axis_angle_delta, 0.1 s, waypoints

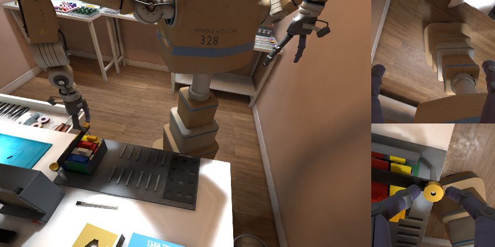R 89 -585 121, 0 1 -100, -94 34 0, 33, tips 0 -25 146, 0 24 147. L 281 144 438, 0 0 -100, 0 -100 0, 126, tips 0 75 146, 0 -74 147. Base. Camera 682 -431 689, -61 33 -72, 38 92 11

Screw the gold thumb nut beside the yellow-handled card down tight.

right position: 0.1 0.0 0.1; rotation: 0.00 0.00 1.00 40.9; gripper: 3.2; thumb: 0.0 0.0 0.0; index: 0.0 0.0 0.0
left position: 0.0 0.0 0.0; rotation: -0.78 -0.63 -0.03 0.1
base: 0.1 0.0 0.0
